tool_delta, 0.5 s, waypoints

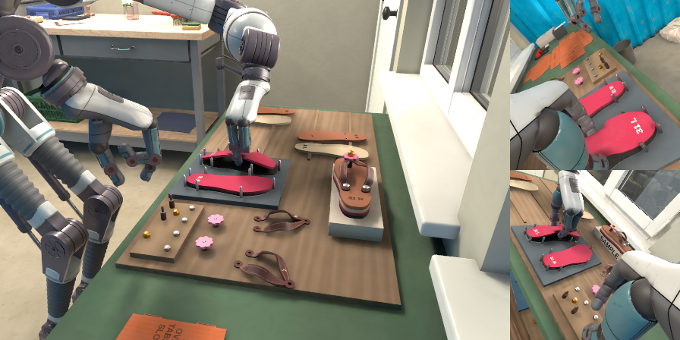R -211 328 607, 0 100 0, 95 0 32, 12, tips 22 35 153, 23 81 155, 8 55 93. L -32 411 860, 0 100 -1, 19 1 98, 12, tips 22 -34 153, 24 -80 155, 9 -54 91. Base. Camera 464, 0 47 88, 100 0 0

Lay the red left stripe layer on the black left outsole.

R500500500500500500501t500500500i500500500m500500500 L500500504500500500499t500499500i500501500m499500500 B500500500
